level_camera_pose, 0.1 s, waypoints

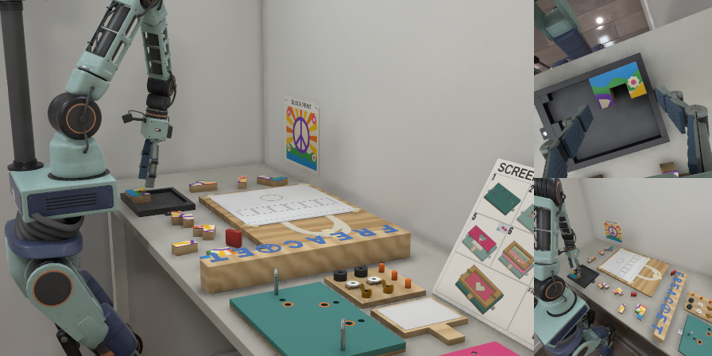R -362 517 2093, -19 98 -7, -34 0 94, 97. Base. Camera 586, 0 24 97, 100 1 0
R410629773481598493466500594097 B500500500

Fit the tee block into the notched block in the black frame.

R423624782486599501516501599097
